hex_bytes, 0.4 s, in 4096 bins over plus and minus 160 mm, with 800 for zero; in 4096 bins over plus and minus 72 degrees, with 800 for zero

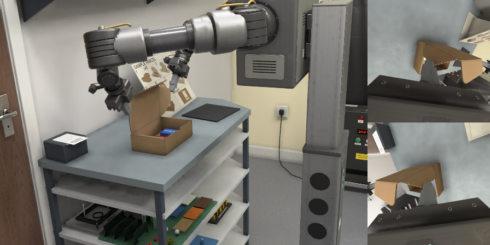R -74 447 1784, -34 82 -46, 37 57 74, 0. L -228 447 1480, 17 82 55, 37 -57 74, 0. Base. Camera 628, -2 32 95, 100 5 0

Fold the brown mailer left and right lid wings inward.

64B6EE909800800800FFF64990D90C800800800FFF800800800
